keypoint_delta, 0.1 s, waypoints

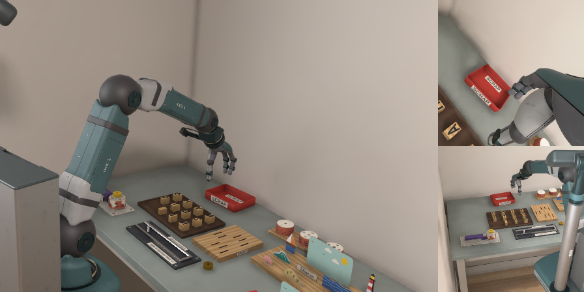R 50 635 1572, -1 100 2, 62 -1 79, 76, tips 15 1 124, 21 91 125, 4 94 125. Camera 1589, 3 33 95, 100 -8 0

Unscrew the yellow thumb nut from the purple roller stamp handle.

R417505495512499534465499484t501528498i500482499m500487499
